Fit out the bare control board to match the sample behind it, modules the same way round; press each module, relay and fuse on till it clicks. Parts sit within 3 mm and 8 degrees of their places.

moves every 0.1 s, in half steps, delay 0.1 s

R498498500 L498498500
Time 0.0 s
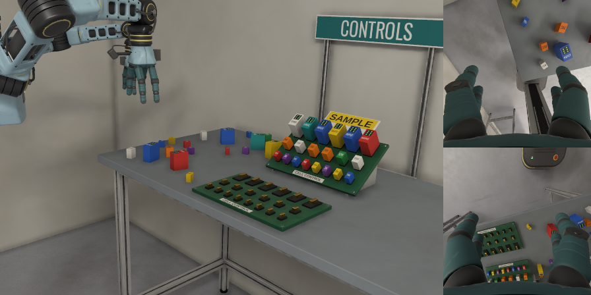C517 R443563568500600500454500589112t519434631i519566631m481566631r481434631e405507502 L413580693500600500546500411112t519566631i519434631m481434631r481566631e338535703

B503498504
B512492516
B523485532
B534479547
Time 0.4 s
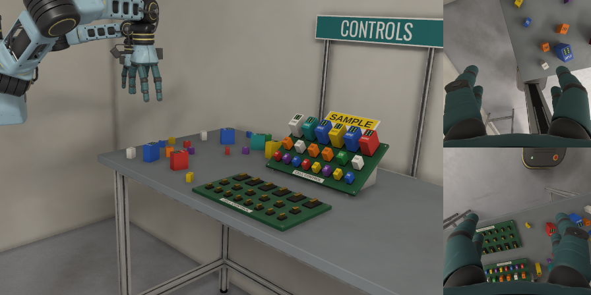C517 R448562574500600500450500586112t519434631i519566631m481566631r481434631e414507506 L412579697500600500550500414112t519566631i519434631m481434631r481566631e339535703

R510506499 B543474557
B549470565
B551469569
B550470568
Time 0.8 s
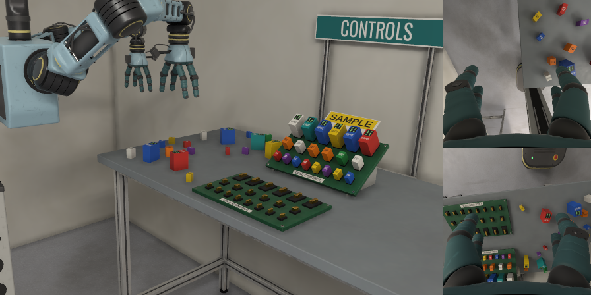C517 R473563597500600500435500576112t519434631i519566631m481566631r481434631e450507524 L415580711500600500565500424112t519566631i519434631m481434631r481566631e339535704

B546473562
L490498499 B539476553
B530481541
B519488526
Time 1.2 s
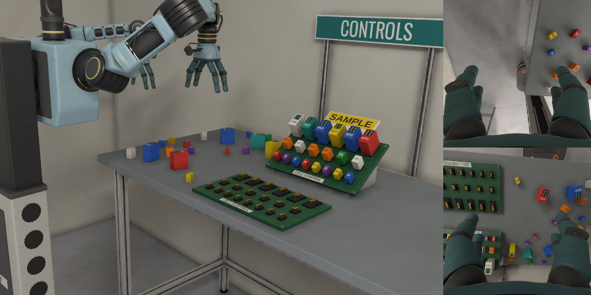C517 R488563621500600500423500564112t519434631i519566631m481566631r481434631e477507544 L413580724500600500577500436112t519566631i519434631m481434631r481566631e338535705

B508496511
hold
hold
hold
